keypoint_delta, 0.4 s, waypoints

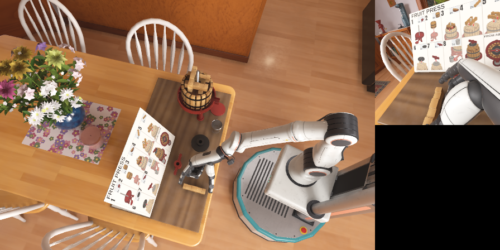R 35 1262 240, -21 65 -73, -96 -1 27, 86, tips 21 -7 177, 21 139 178, 9 61 105, -14 58 94, -30 56 84. Base. Camera 2086, 0 92 40, 100 0 0

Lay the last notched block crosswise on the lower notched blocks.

R498519493496500502505500500t500499500m500500499r500500500l500500499 B500500500
